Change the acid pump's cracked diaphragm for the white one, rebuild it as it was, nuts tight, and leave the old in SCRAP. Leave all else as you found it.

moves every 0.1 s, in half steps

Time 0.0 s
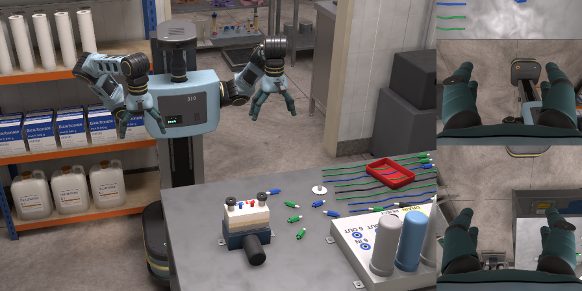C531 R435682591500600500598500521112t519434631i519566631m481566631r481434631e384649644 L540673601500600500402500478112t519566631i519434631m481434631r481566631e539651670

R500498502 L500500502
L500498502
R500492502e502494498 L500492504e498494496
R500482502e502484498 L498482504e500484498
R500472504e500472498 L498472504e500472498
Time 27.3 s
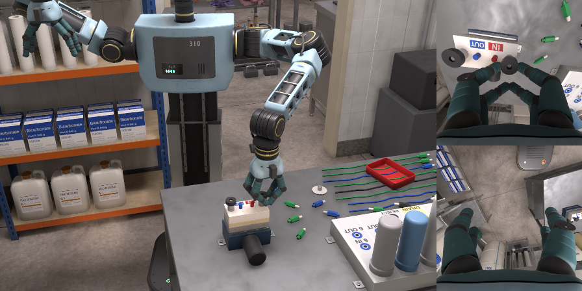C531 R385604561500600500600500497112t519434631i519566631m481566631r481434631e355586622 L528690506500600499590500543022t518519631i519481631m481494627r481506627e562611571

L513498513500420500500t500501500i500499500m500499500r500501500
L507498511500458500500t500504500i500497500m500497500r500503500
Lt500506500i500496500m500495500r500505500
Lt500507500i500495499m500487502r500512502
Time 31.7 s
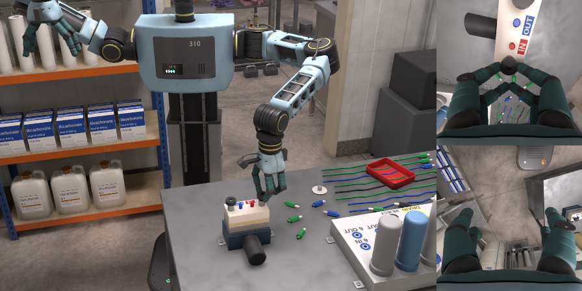C531 R385604561500600500600500497112t519434631i519566631m481566631r481434631e355586622 L530690513500600500451501587020t518518630i519482631m481494626r481506626e571618576

L485498521500350500500
L481498517500350500500
L479498513500348502500e490490493
L477498506500348502500
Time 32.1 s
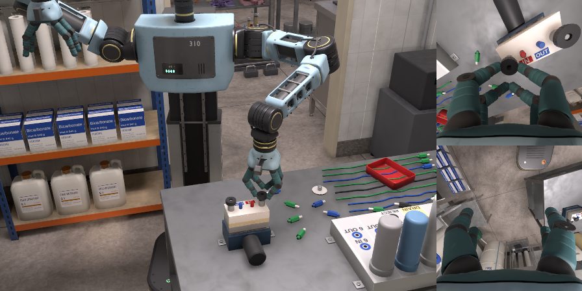C531 R385604561500600500600500497112t519434631i519566631m481566631r481434631e356586622 L526690516500600500402500517020t518518630i519482631m481494626r481506626e571617576

L478498502500348502500
L478498496500348500500
L481498491500348500500
L483498487500348500500e473492484
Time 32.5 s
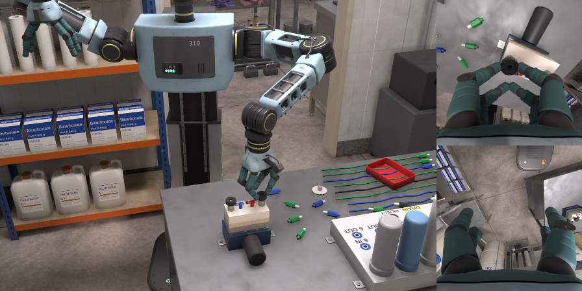C531 R385604561500600500600500497112t519434631i519566631m481566631r481434631e355586622 L522690515500600500425500434020t518518630i519482631m481494626r481506626e568616574

L487498483498350500500e473492484
L491498481498350500500e475492486
L497498480500348500500e475494486
L504498478500348500500
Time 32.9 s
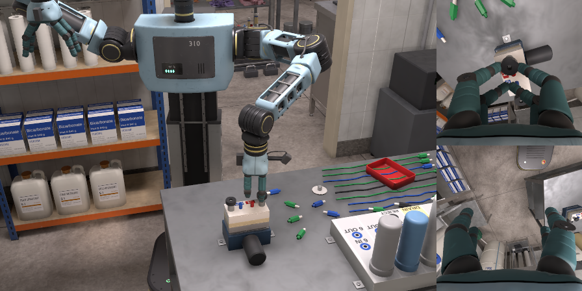C531 R385604561500600500600500497112t519434631i519566631m481566631r481434631e355586622 L521690511500600500504500400020t518518630i519482631m481494626r481506626e564614572

L509498481500348500500
L513498483498348500500
L519498485498348500500
L523498490498348500500
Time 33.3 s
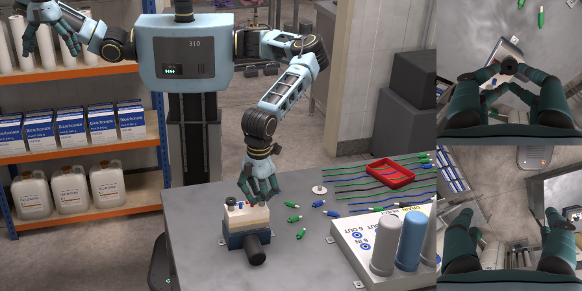C531 R385604561500600500600500497112t519434631i519566631m481566631r481434631e355586622 L523690507500600500580500440020t518518630i519482631m481494626r481506626e561613571

L524498494500350500500e494490500
L526498500500350500500
L526498504500350500500
L525498510500354500500t501489497i500517494m500507497r500493497
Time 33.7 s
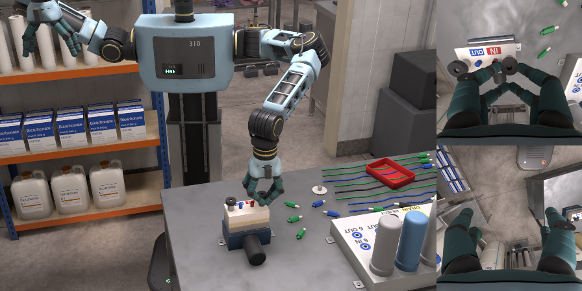C531 R385604561500600500600500497112t519434631i519566631m481566631r481434631e355586622 L527690506500600500597500524020t518518630i519482631m481494626r481506626e561612571

L519498511500384500500t500496499i500506498m500502499r500498499
L513498511500422500500t500501500i500499500m500499500r500501500
L507498509500458500500t500503500i500497500m500497500r500503500
Lt500505500i500496500m500495500r500505500
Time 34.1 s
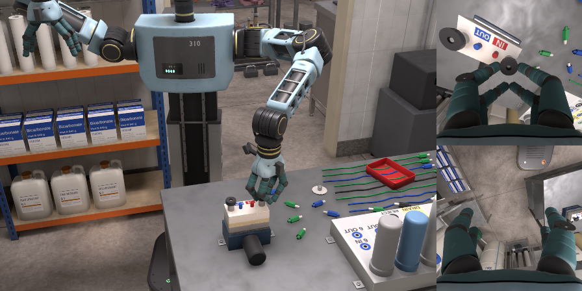C531 R385604561500600500600500497112t519434631i519566631m481566631r481434631e355586622 L529689507500600500576500564025t518520630i519479631m481492627r481508627e563610572

Lt500507500i500495499m500488502r500512502
Lt500503500m500487503r500514503
Li500498500m500488504r500512504
Lt501500501m500492503r500508503
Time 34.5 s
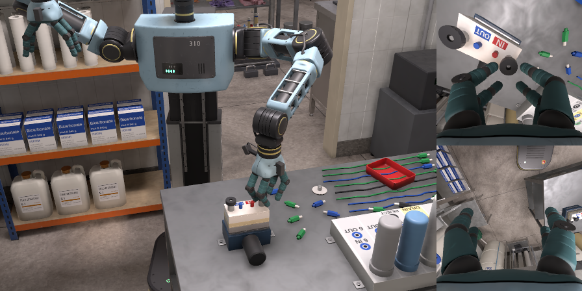C531 R385604561500600500600500497112t519434631i519566631m481566631r481434631e355586622 L529689507500600500576500565034t518525630i519475631m481479630r481521630e563610572

L496500500500528500500
L490498497500574500500m500497500r500503500
L482498495500616500500m500498500r500502500
L478498496500640500500
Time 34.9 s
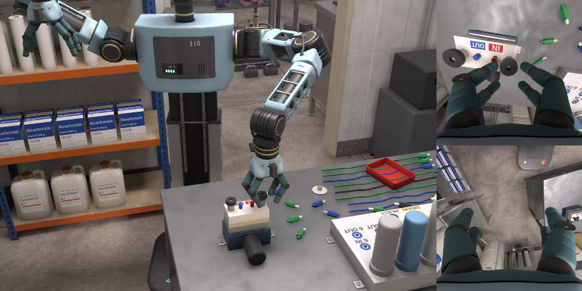C531 R385604561500600500600500497112t519434631i519566631m481566631r481434631e355586622 L527689507500600500597500526034t519525631i519475631m481476631r481525631e562611571

L476500500500648500500e487510491
L477500506500650500500e490508493
L479500513500652500500e496504498
L481500517500652500500
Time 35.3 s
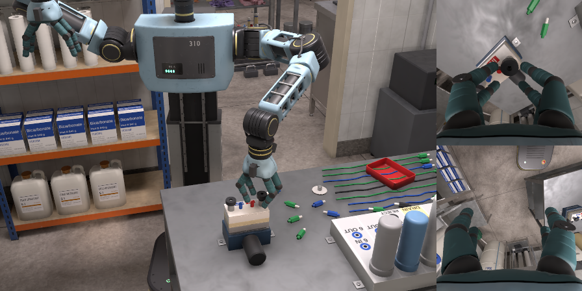C531 R385604561500600500600500497112t519434631i519566631m481566631r481434631e355586622 L523689507500600500581500442034t519525631i519475631m481475631r481525631e561613570

L485498521500650500500
L490498523500650500500
L496498526500650500500
L500500526500652500500
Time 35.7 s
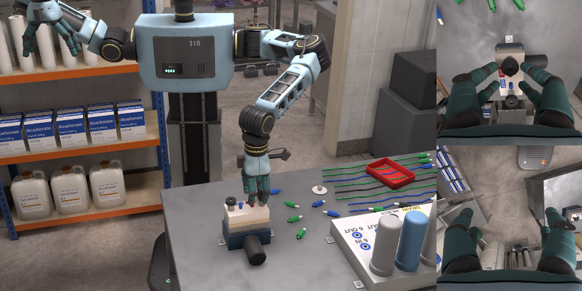C531 R385604561500600500600500497112t519434631i519566631m481566631r481434631e355586622 L521689511500600500506500400034t519525631i519475631m481475631r481525631e563614571

L504500526500652500500
L510500525500650500500e519502511
L515498521500650500500
L519498517500650500500
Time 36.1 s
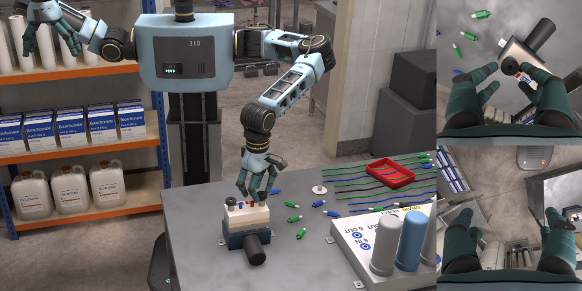C531 R385604561500600500600500497112t519434631i519566631m481566631r481434631e355586622 L523689514500600499426500433034t519525631i519475631m481475631r481525631e567615574

L521498515502652500500
L525500510502652500500
L526500504500650500500e513506509
L524500498500650500500e510506507
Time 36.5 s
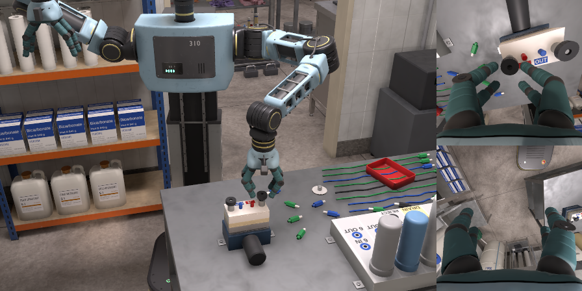C531 R385604561500600500600500497112t519434631i519566631m481566631r481434631e355586622 L526690516500600500401500515034t519525631i519475631m481475631r481525631e570616576

L523498494500650500500e504504502
L521498489500652500500
L517498485500652500500
L513500481500652500500
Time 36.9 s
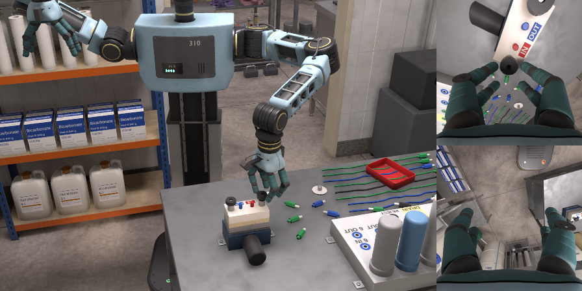C531 R385604561500600500600500497112t519434631i519566631m481566631r481434631e355586622 L530689513500600500450500586034t519525631i519475631m481475631r481525631e571617576

L507500482500632500500t500489500i500511500m500511500r500489500
L503500486500596500500t500495499i500506499m500505499r500495499
L502498494500558500500t500496500i500504500m500504500r500496500
L500498498500528500500t500499500i500499500m500505500r500495500
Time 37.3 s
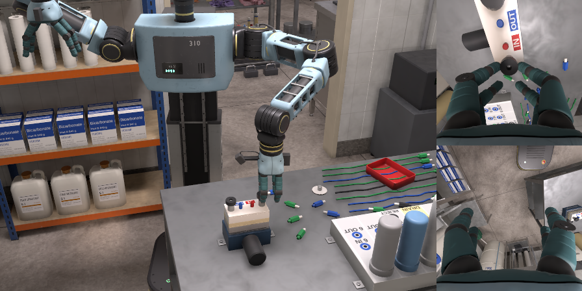C531 R385604561500600500600500497112t519434631i519566631m481566631r481434631e355586622 L531689511500600500502500600024t519520631i519479631m481481631r481519631e570619575

Lt500499500m500504501r500496501
hold
Lt500494498i500509498m500506498r500494498
Lt500488496i500518494m500513494r500487494
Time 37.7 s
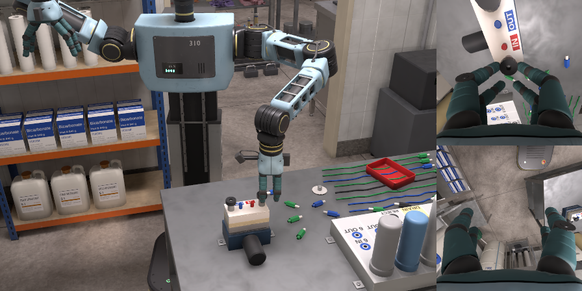C531 R385604561500600500600500497112t519434631i519566631m481566631r481434631e355586622 L530689511500600500504500600022t519518631i519480631m481487631r481513631e570619575

L502498504500492500500t500484494i500524490m500519490r500481490
L501498510500450500500e502494502
L499498518498404500500t500484494i500524490e506490504
L494498524498368500500m500511495r500489495e508490507
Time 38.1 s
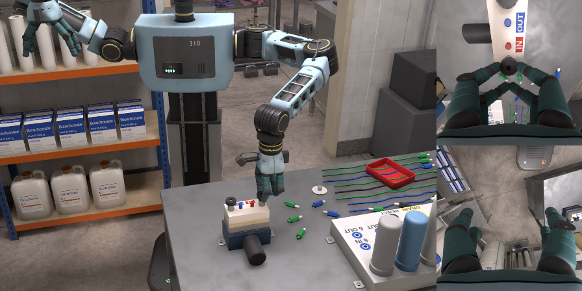C531 R385604561500600500600500497112t519434631i519566631m481566631r481434631e355586622 L530689512500600500471500596020t519517631i519481631m481494627r481506627e570618576

L490498523500354500500e504490504
L487498521500350500500e500488502
L483498517500350500500
L479498513500348500500
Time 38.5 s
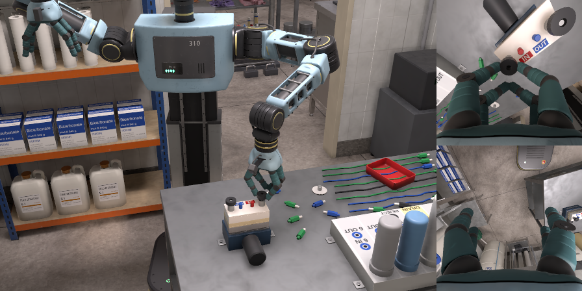C531 R385604561500600500600500497112t519434631i519566631m481566631r481434631e355586622 L527689515500600500408500539020t519517631i519481631m481494627r481506627e571616576

L477498506500348500500
L478498502500348500500
L480498497500348500500
L480498493498348500500e477490486
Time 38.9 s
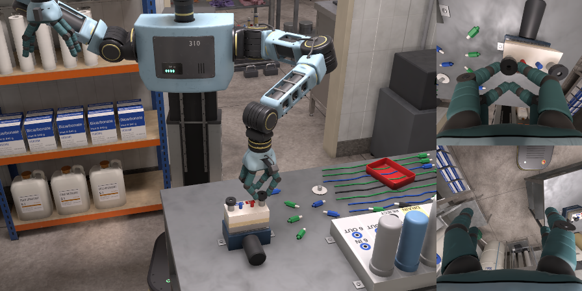C531 R385604561500600500600500497112t519434631i519566631m481566631r481434631e355586622 L523689515500600500412500453020t519517631i519481631m481494627r481506627e569616575

L485498489498348500500e475486486
L489498485498348500500
L493498481500348500500
L497498480500348500500
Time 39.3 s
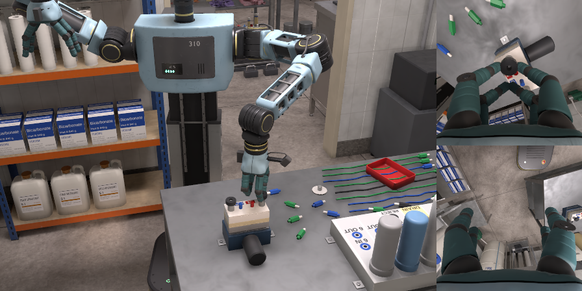C531 R385604561500600500600500497112t519434631i519566631m481566631r481434631e355586622 L521689512500600500482500402020t519517631i519481631m481494627r481506627e565614572

L503498480500348500500
L507498480498348500500
L513498483498348500500
L517498487500348500500e486490495
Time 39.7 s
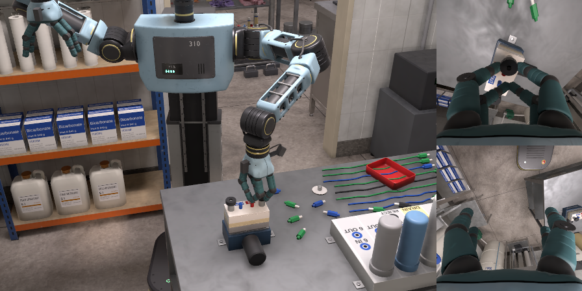C531 R385604561500600500600500497112t519434631i519566631m481566631r481434631e355586622 L522689508500600500565500424020t519517631i519481631m481494627r481506627e562614571

L521498489500348500500
L523496494500348500500
L524498498500350500500
L526498504498350500500
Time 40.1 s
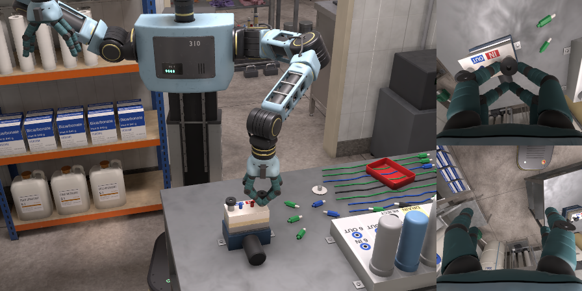C531 R385604561500600500600500497112t519434631i519566631m481566631r481434631e355586622 L526689506500600500600500503020t519517631i519481631m481494627r481506627e561612571

L524498508498354500500
L517498509500384500500
L511496509500422500500
L508492507500458500500
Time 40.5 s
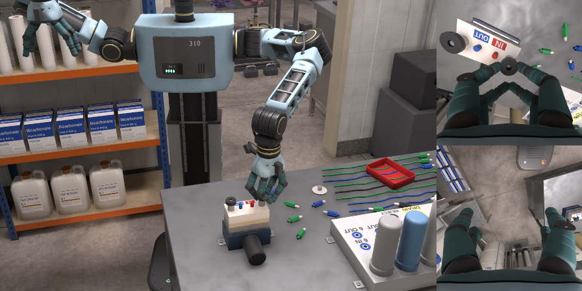C531 R385604561500600500600500497112t519434631i519566631m481566631r481434631e355586622 L529689507500600500579500562020t519517631i519481631m481494627r481506627e563611572

L504486504
L502476504
L500472504
L500476502
